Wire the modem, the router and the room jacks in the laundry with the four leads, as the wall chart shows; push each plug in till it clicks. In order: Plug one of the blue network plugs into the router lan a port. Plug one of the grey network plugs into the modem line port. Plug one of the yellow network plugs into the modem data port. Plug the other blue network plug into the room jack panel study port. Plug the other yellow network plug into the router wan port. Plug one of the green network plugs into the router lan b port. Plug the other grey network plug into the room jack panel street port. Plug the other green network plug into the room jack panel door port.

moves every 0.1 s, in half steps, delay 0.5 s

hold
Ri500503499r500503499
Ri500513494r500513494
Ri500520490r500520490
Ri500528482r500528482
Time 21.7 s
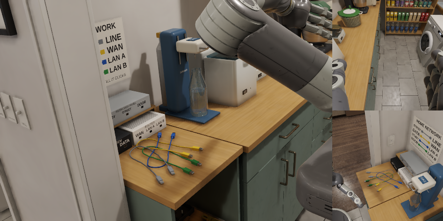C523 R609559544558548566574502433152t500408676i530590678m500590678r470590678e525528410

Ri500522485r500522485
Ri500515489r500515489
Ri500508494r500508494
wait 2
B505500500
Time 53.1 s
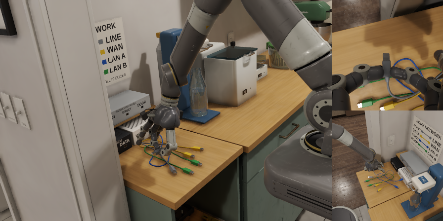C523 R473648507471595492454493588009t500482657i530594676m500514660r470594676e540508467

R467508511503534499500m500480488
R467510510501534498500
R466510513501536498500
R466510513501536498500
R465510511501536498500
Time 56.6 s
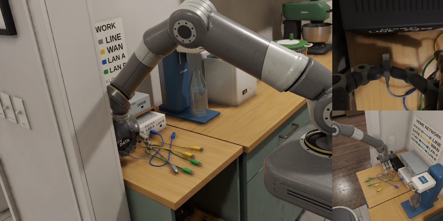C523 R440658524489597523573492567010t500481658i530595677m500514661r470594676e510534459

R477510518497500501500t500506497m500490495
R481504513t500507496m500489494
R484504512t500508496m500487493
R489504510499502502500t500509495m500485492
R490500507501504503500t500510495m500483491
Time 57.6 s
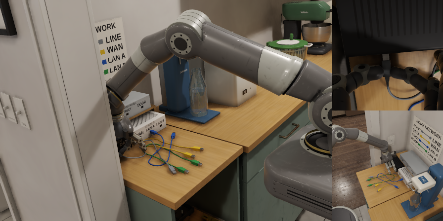C523 R433662530489597520575495566009t500481658i530595677m500514660r470597675e507543464

R496502505500500504500
R492502508
R491500509501500503500
R491502509
R492502508
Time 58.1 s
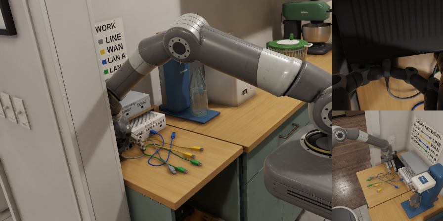C523 R432662530489597521577495563009t500482658i530595677m500514660r470598674e506544464

hold
hold
hold
R498500504t500511494i500503498m500482489r500499501
R501500503t500505497i500514492m500491494r500510495
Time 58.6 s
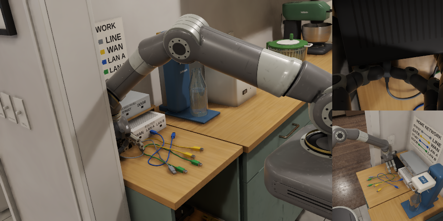C523 R431662531489597521578495563009t500482658i530595677m500514660r470599674e506545464

R502500501t500499499i500523486m500502498r500520488
R502500501t500496500i500518489m500506499r500521486
R508502497503494503500i500516489r500516488
R515504491508488508500t500497501i500511491m500505501r500510492
R523504484509486509500m500502501
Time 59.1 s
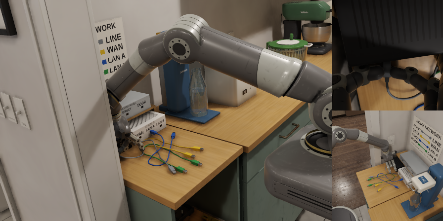C523 R431662531488597522578495563009t500482658i530596676m500514660r470599674e506544464

R525506483508486506500
R516506489505492502500m500499500
R505502498502498501500
Rt500501500
Rt500505500m500496500
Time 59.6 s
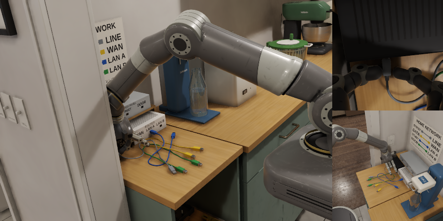C523 R433662530483596524574496567019t500478658i530622660m500520660r470624658e509538462

Rm500495500
Rt500505500m500495500
Rt500504500m500495500
Rt500504500m500495500
Rt500504500m500495500
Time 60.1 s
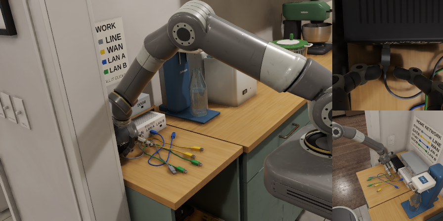C523 R436663528480594526570495571019t500478658i530624657m500520660r470625657e510536461

Rt500504499m500495500
Rt500500499m500499499
Rt500502498i500498502m500495498r500498501
Rt500505497i500494505m500492496r500495505
Rt500506497i500493506m500491496r500492507
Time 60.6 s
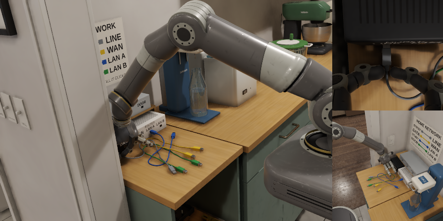C523 R436663528480594526571495571005t500484659i530624657m500512660r470625657e510536461

R497500501i500492506m500492496r500492506
R496500505i500492506r500492506
R495498507i500492506r500492506
R492496508i500492505r500492505
R490494509i500492505r500492505
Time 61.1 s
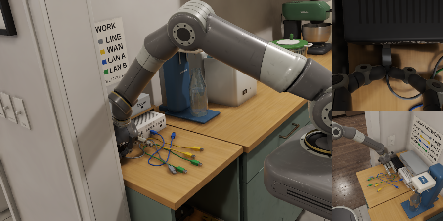C523 R436663528480594526571495571002t500485658i530621660m500510660r470622659e510536461

R488494512i500492505r500492505
R487494514i500492505r500492505
R487498514i500492505r500492504
R487498514i500492504r500495502
hold
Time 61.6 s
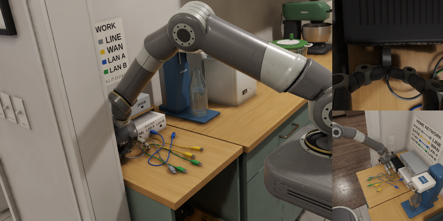C523 R435663528480594526571495571002t500485658i530609668m500510660r470609669e509537461

Rr500496502
Ri500498501r500495502
Rr500496502
R495496507t500502498i500506497m500497497r500504498
R497496503t500495500i500517491m500505499r500512493
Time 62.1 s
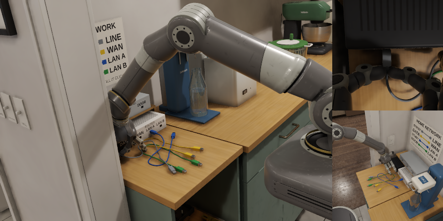C523 R434663529481595526571495571002t500485658i530598675m500510660r470599674e509538462

R500496500t500491500i500522486m500511500r500516491
R503496499t500491500i500520486m500512501r500520487
R504496495t500492499i500514490m500509501r500518487
R507496494t500497499i500510492m500502500
R507482494500496500500t500495500i500505496m500504500
R512462492500492500500m500504500
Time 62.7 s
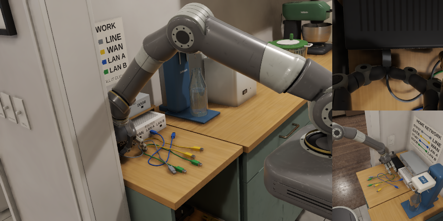C523 R434663529480594527570495571009t500482658i530609669m500514659r470607670e509537462

R526446492500484500500
R538448493498476499500
R547466499498468499500
R551486503501464498500
R553498504501464498500
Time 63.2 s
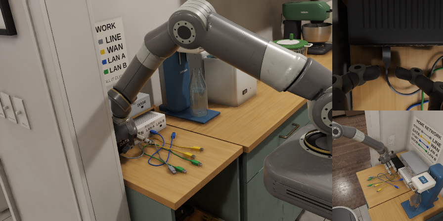C523 R436658528479594526568495573027t500474657i530624657m500524660r470625657e512533461

R553500504498464499500
R554500506498464499500
R553500508498464499500
R552500506498464499500
R550500505498464499500
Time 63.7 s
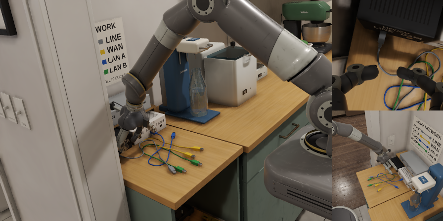C523 R448650527473594520544494590031t500472658i530624657m500526660r470625657e526520469

R546500505498464499500
R540502504500464500500
R531504503500464500500
R524504504498464499500
R522504505498464499500e540516542
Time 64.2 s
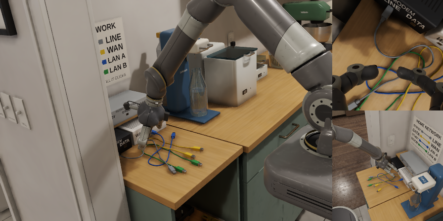C523 R463650528469594509510493599031t500472658i530624657m500526660r470625657e542515482

R522504505500464500500
R521504503500464500500
R519504502498464499500
R518504504498464499500
R520504504500464500500
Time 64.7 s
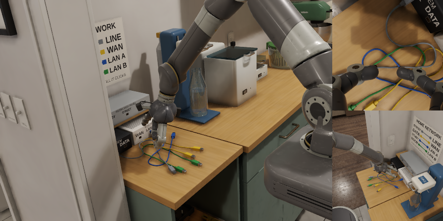C523 R471651529468595498475493596031t500472658i530624657m500526660r470625657e554517493

R521504503500464500500
R519504502500464500500
R519504502500464500500
R521504503500464500500
R519502502500464500500
